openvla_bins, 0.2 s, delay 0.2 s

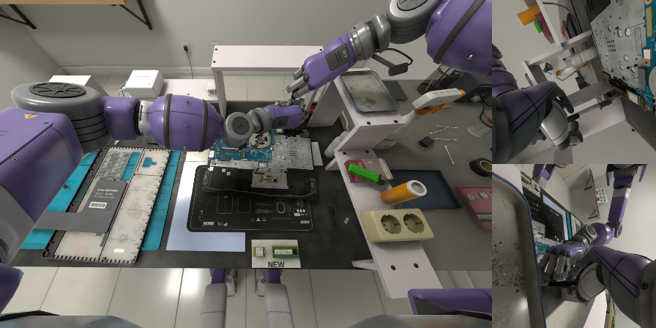R 138 -199 437, -33 -6 94, -81 53 -25, 6, tips 14 36 123, 24 56 125, 5 58 125, -10 43 55. L 139 -182 498, 33 -73 60, -94 -28 18, 8, tips 17 -30 106, 18 -64 108, 7 -43 74, -10 -40 66. Base. Head 0 63. Camera 502, 0 -46 -89

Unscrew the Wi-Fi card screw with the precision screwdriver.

129 127 128 126 103 78 0 128 128 128 128 128 128 128 128 128 128 128 128 128 128 128 128 128 128 23 128 128 128 128 128 128 128 128 128 128 128 128 128 128 128 128 128
